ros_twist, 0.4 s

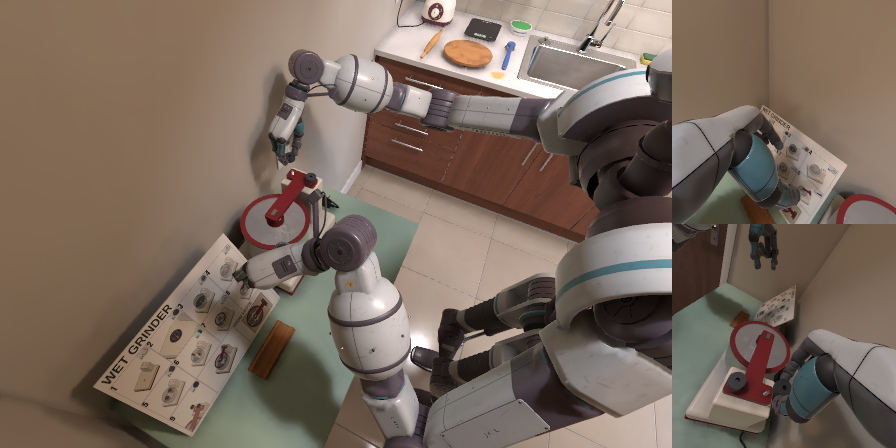R 747 -178 309, -1 -1 -100, 30 95 -2, 13, tips 22 34 153, 24 80 155, 9 55 79. L 636 214 364, 49 -30 -82, -55 -84 -2, 45, tips 21 -13 153, 21 -103 155, 9 -54 93. Base. Camera 384 512 1030, 16 -56 -81, -94 -34 4

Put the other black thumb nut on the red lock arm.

right_twist: {linear: {x: -0.005, y: 0.024, z: -0.038}, angular: {x: 0.00, y: -0.01, z: 0.01}}
right_gripper: {position: 0.000}
right_thumb: {thumb_x: 0.000, thumb_y: 0.000, thumb_z: 0.000}
right_index: {index_x: 0.000, index_y: 0.000, index_z: 0.000}
right_middle: {middle_x: 0.000, middle_y: 0.000, middle_z: 0.000}
left_twist: {linear: {x: 0.000, y: 0.000, z: 0.000}, angular: {x: 0.00, y: 0.00, z: 0.00}}
left_gripper: {position: 0.045}
left_thumb: {thumb_x: 0.000, thumb_y: 0.000, thumb_z: 0.000}
left_index: {index_x: 0.000, index_y: 0.000, index_z: 0.000}
left_middle: {middle_x: 0.000, middle_y: 0.000, middle_z: 0.000}
cmd_vel: {linear: {x: 0.000, y: 0.000}, angular: {z: 0.000}}
